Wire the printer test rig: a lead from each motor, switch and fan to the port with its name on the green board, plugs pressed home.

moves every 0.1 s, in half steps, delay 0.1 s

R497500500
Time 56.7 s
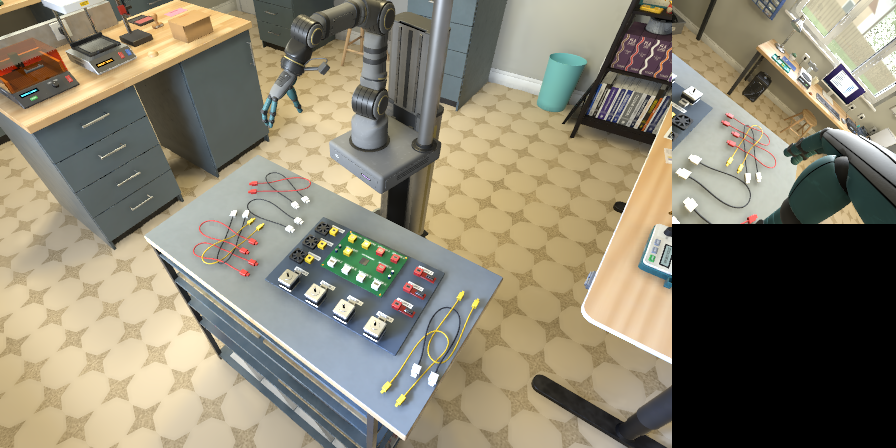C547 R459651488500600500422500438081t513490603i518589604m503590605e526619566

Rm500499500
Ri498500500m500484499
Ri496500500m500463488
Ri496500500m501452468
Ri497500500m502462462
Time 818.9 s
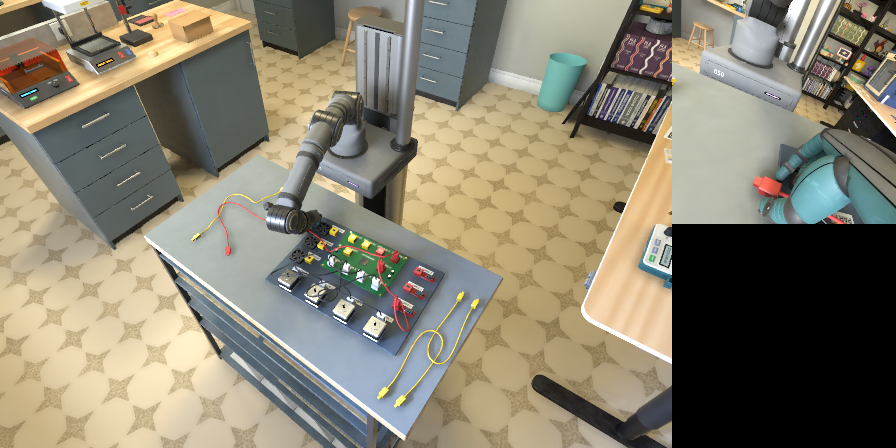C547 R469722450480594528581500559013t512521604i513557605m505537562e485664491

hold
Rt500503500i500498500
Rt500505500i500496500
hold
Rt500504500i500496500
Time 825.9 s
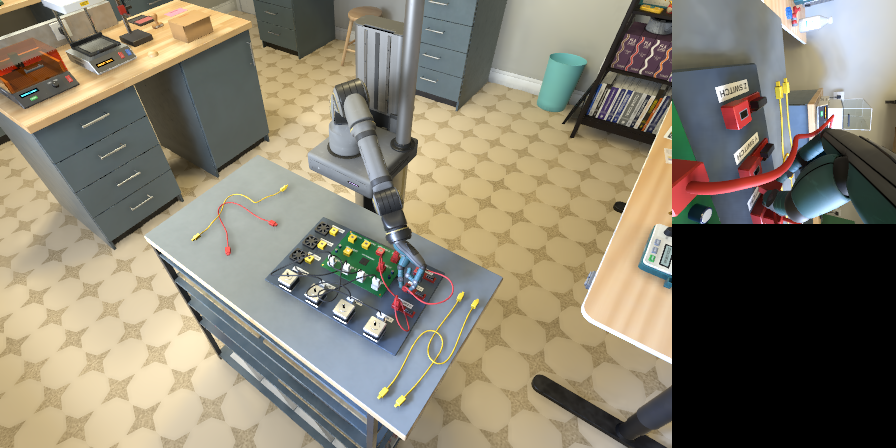C547 R534717393470579446585496447003t513529604i513551605m506537554e504645499

R504498512
R504500512
R505500509
R502498506
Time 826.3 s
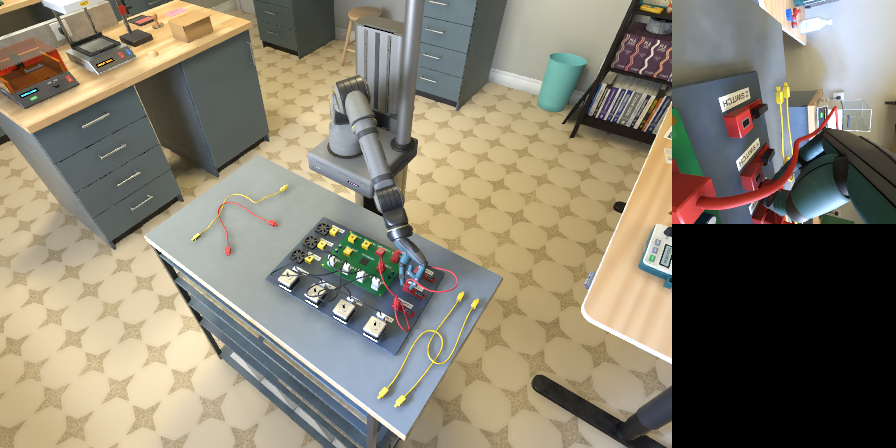C547 R535717395470579446584496447003t513529604i513551605m506537554e505644500

hold
hold
hold
hold
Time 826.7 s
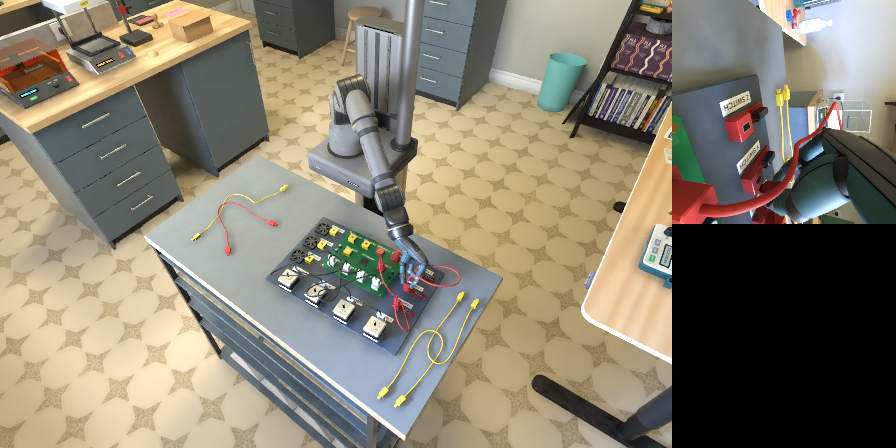C547 R535717396470579446584496447003t513529604i513551605m506537554e505644500

R497498500
R496496498
R496494495500498500500
R495488494
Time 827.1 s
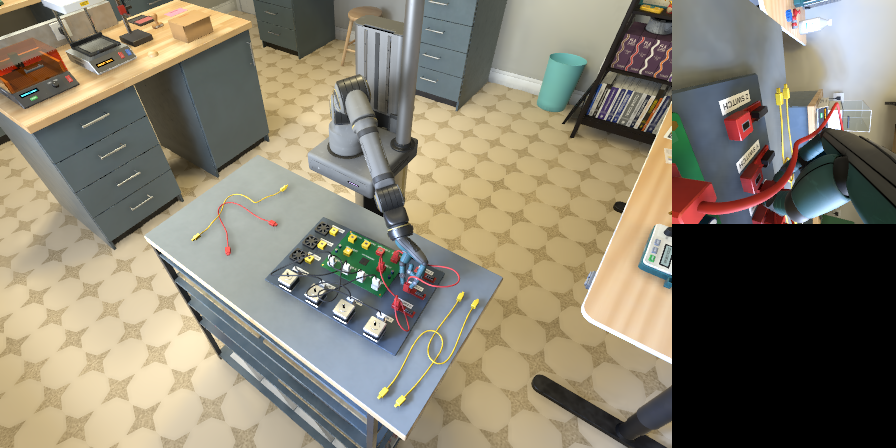C547 R535717395470579446585496447003t513529604i513551605m506537554e505644500

R495480497
R496472498
R497472500
R498476501
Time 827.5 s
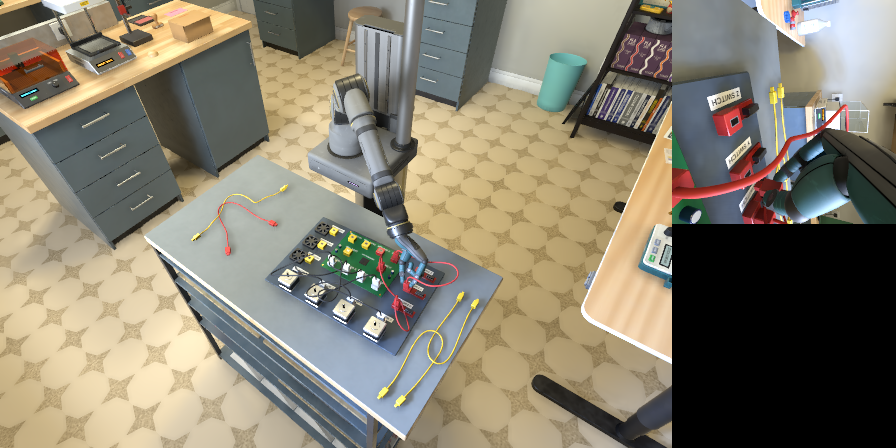C547 R535713395470579446585496447003t513529604i513551605m506537554e504644500

hold
R498492501
hold
hold
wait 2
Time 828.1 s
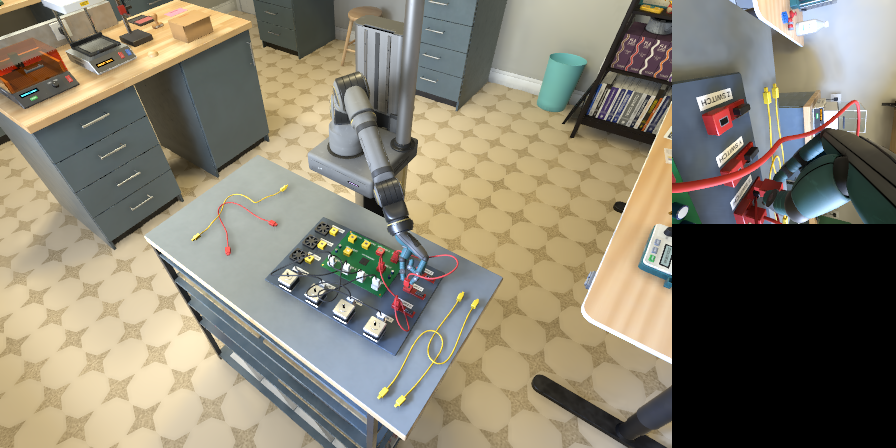C547 R535711395470579446585496447003t513529604i513551605m506537554e504643501

R501500504496502498500
R502504509493504498500
R507510515489506499500
R508514516487506500500
R509516514490506500500
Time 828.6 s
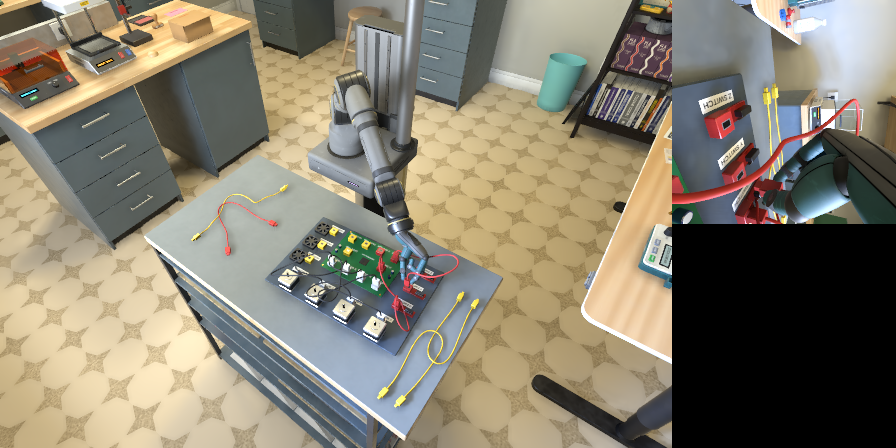C547 R535712396470577444584494446003t513529604i513551605m506537554e505642502

R505514509493504501500
R501514504
R498512501
R498508501
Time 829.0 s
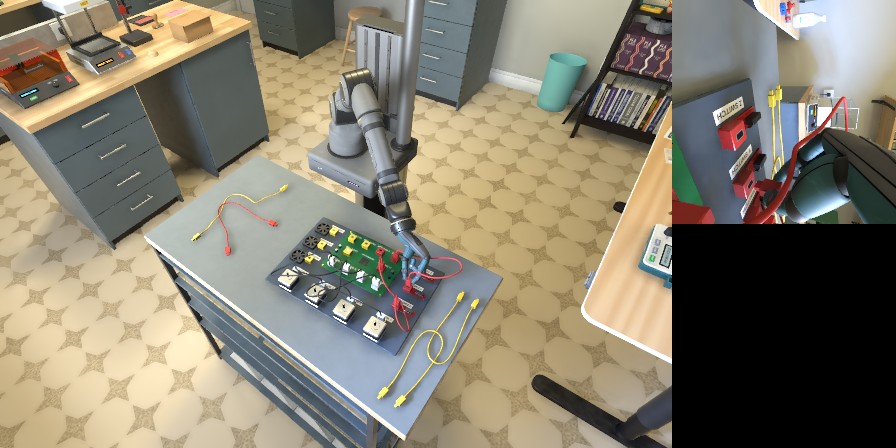C547 R536715397468574441582491444003t513529604i513551605m506537554e509641503

R498504501
hold
hold
hold
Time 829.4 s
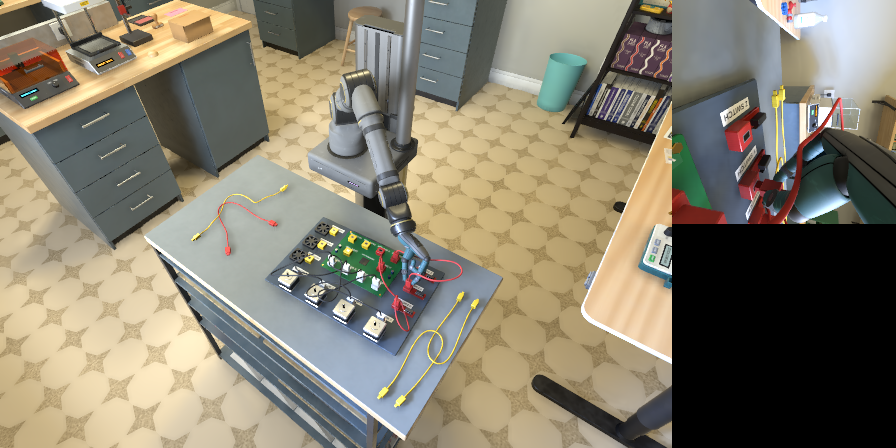C547 R536716397468574441582491444003t513529604i513551605m506537554e509641503

Rt501508498m500500499
Ri502491497
R496500501t501509497
R496502501
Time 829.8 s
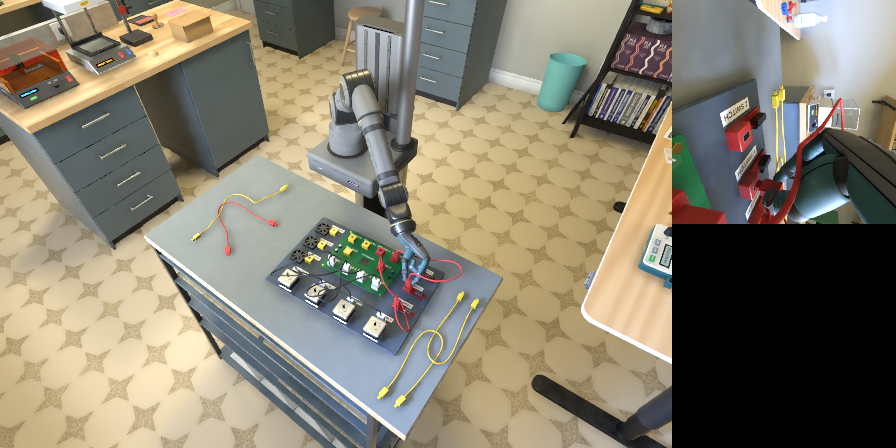C547 R536716398468574441582491444003t513529604i513551605m506537553e509641503

hold
R498504501
Rt501510497i501489496
Rt501512496i501487495
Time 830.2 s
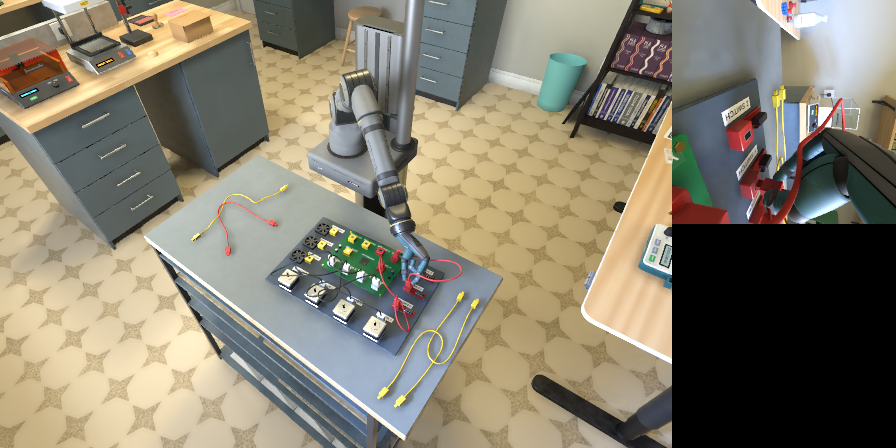C547 R536716398468574441582491444003t513529604i514551605m506537553e508641503

Rt502514496i502485495
Rt502516494i503484494
Rt502518493i503482493
Ri503481492
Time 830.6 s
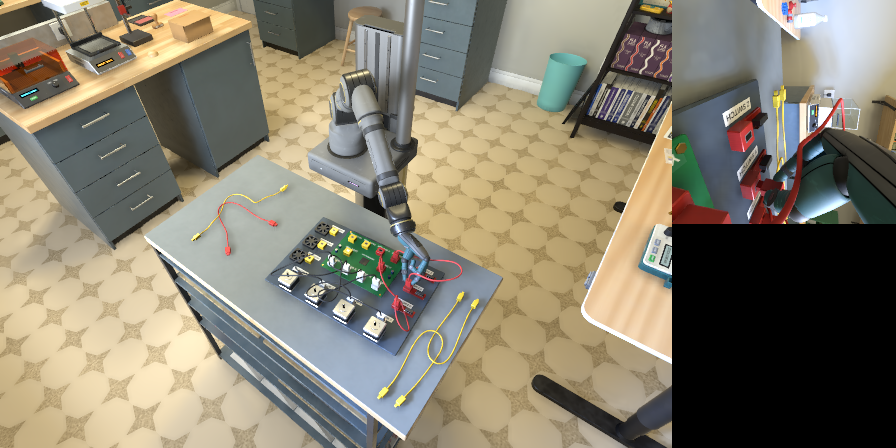C547 R536716398468574441582491444002t512529604i513551605m506537553e508641503

hold
R497502497i503482493
hold
hold
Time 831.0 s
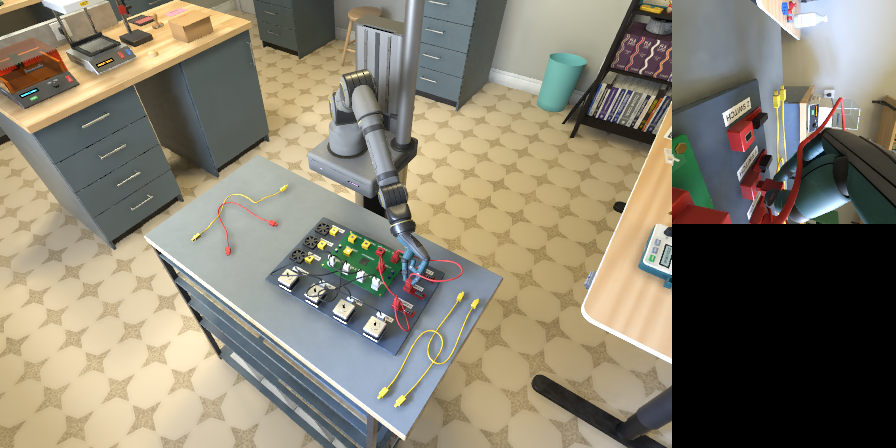C547 R536716397468574441582491444002t512530604i513551605m506537553e508642502

hold
hold
hold
hold
R497502497512498493500
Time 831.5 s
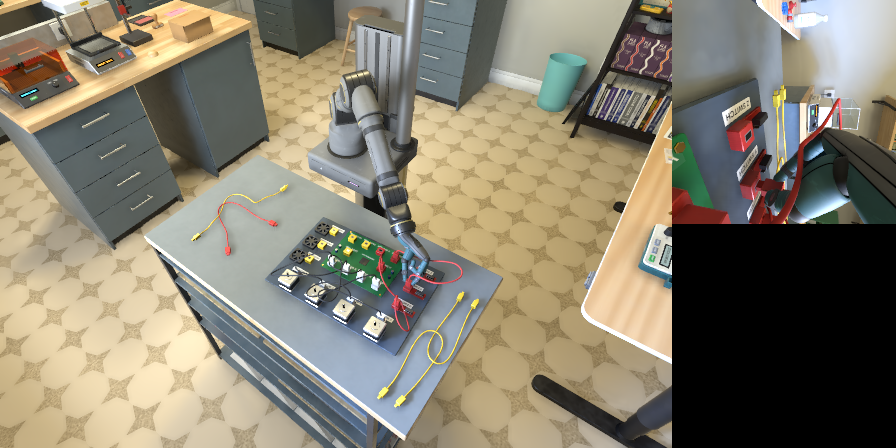C547 R536716397468574441582491444002t512530604i513551605m506537553e508642502

R496500495523498484500t503516494i503483493
R493498495534496478500
R493498495534496475500
R493498495534496475500e464532478
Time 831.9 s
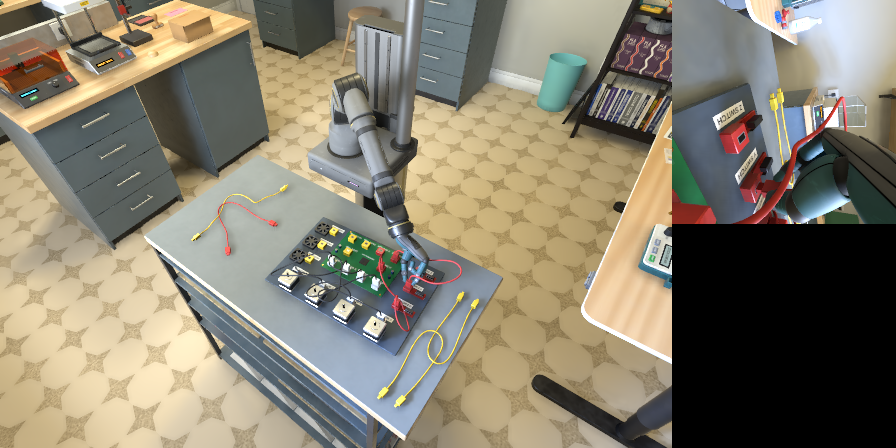C547 R536716397477585453583491444002t511530604i513551605m506537553e501645499

R493500495534496475500e477534478
R495500497535496477500e484540474
R496500495535496477500
R496500495535496477500
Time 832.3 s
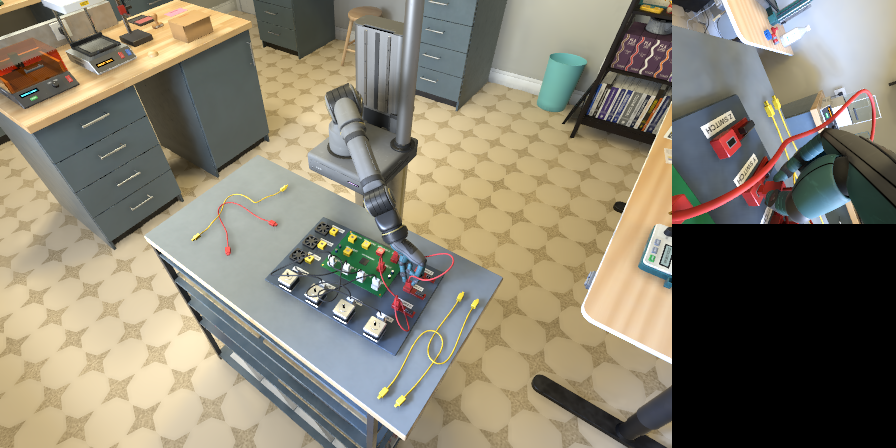C547 R536716397489594469582491444002t511530604i513551605m506537553e498649496

R497500497532496476500
R497502500523498484500
R498502501511498491500
hold
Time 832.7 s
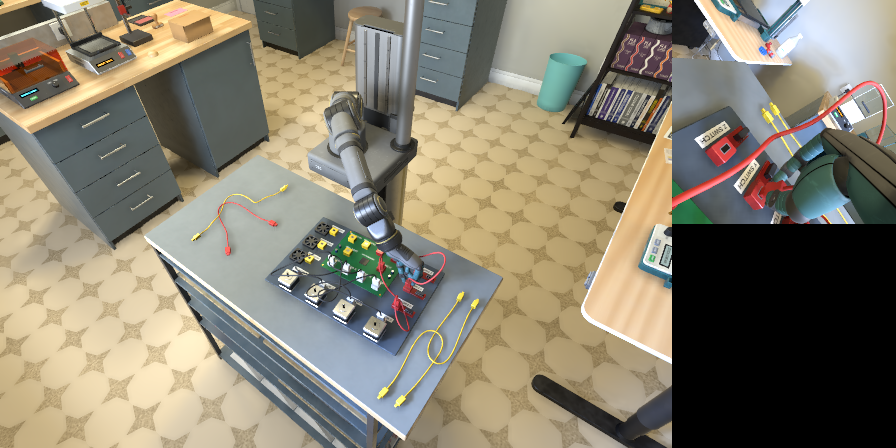C547 R536716396500599485582491444002t511530604i513551605m506537553e497658492

hold
hold
hold
hold
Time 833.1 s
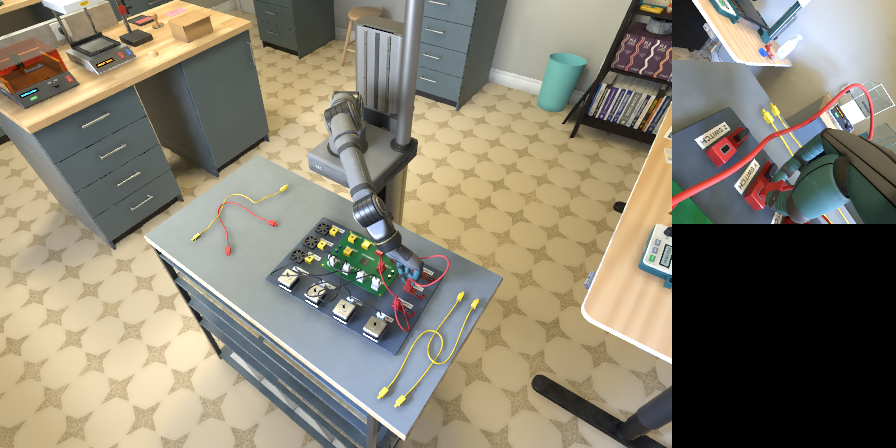C547 R536716396501599486583491444002t511530604i513551605m506537553e497659491

hold
R501502504502498499500
R501502504502494499500t504518493i503481492
R501504504502492499500t504519493i504480492
R503504503500492500500
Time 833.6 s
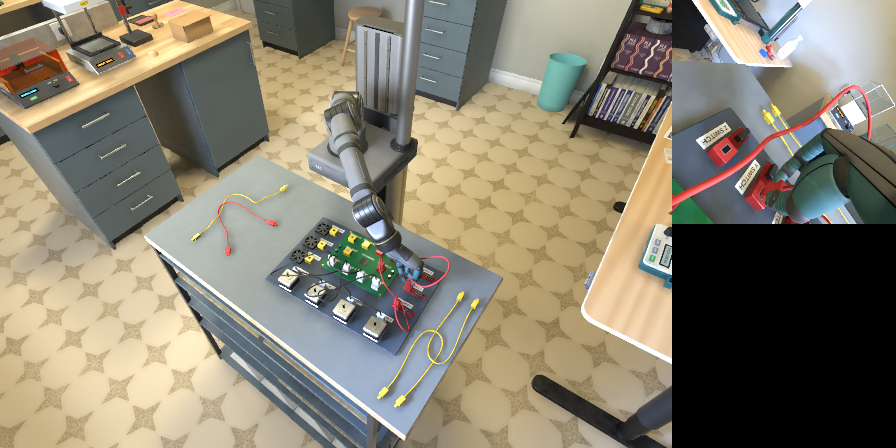C547 R536716397502599486583491445002t510530604i513551605m506537553e497659491

R503506503500494500500
hold
hold
hold
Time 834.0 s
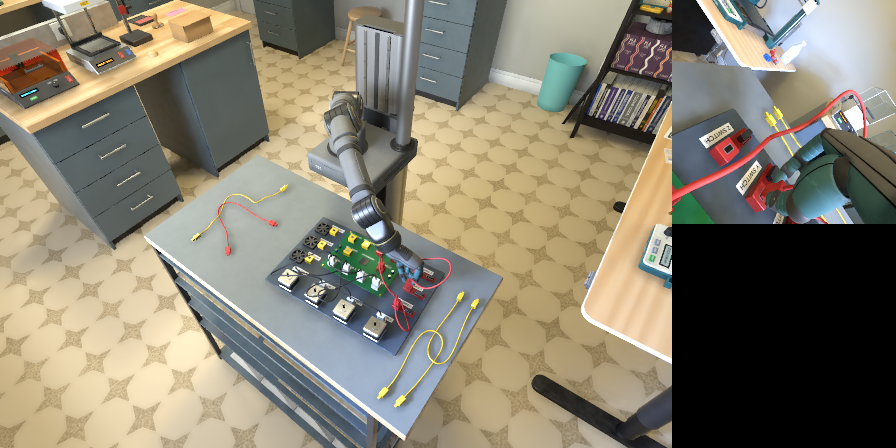C547 R536716397502599485585491448002t510530604i513550605m506537553e497660491

hold
hold
hold
R501504502502504499500
R501502502502512499500
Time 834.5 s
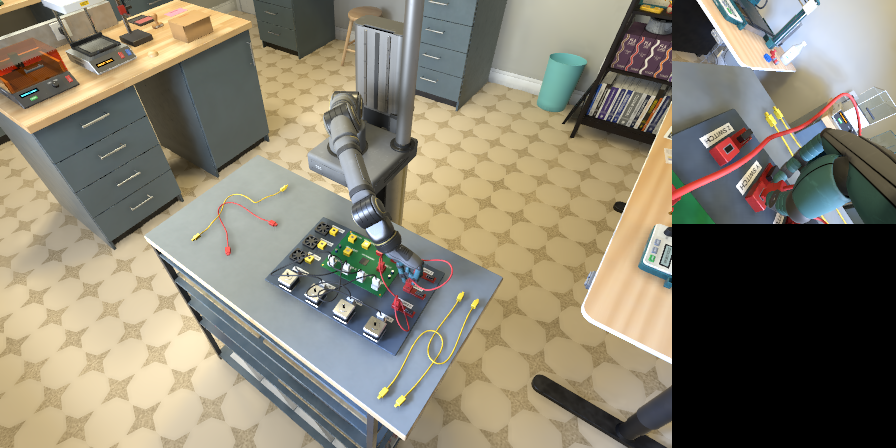C547 R536716397502599485585491448002t510530604i513550605m506537553e497660491

R503502503502520499500
R501504504500524500500
R501504504500522500500
R500504503500520500500
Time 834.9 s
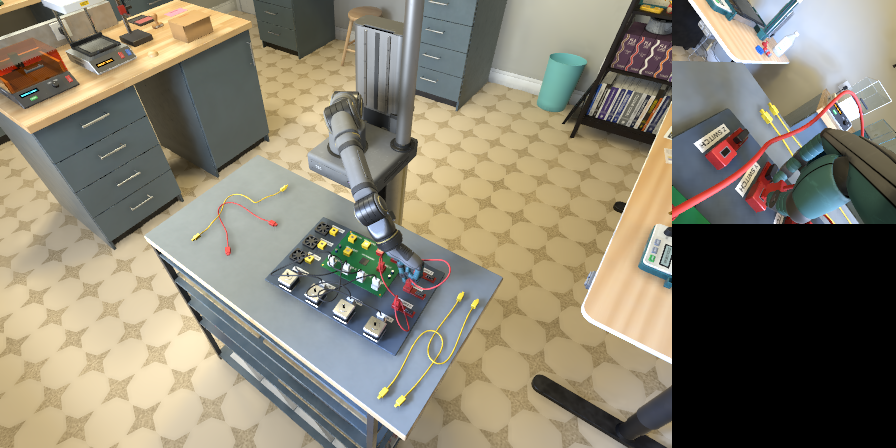C547 R536716397501599486580491440002t509530604i513550605m506537553e497657492

R501504502
R501506502
hold
hold
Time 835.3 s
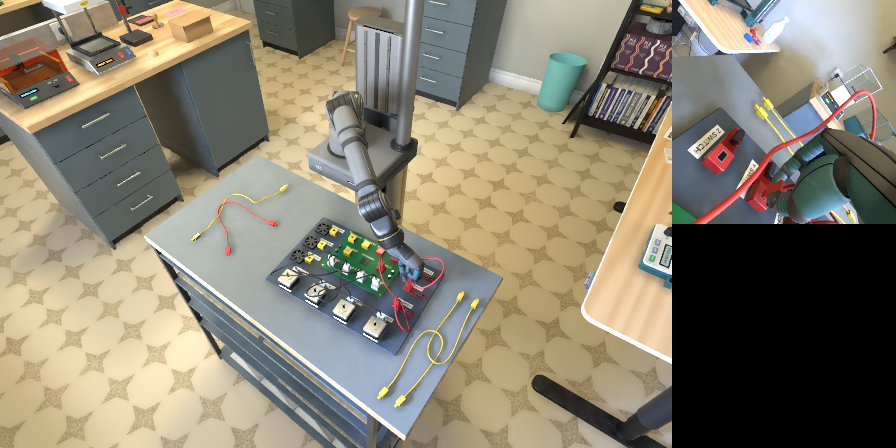C547 R536716397499599485574491433001t509530604i513550605m506537553e498654494

hold
hold
R500504503502506499500t505517494i503482493
R501504502502512499500i503483493
R501504502502518499500t505515495i502484494
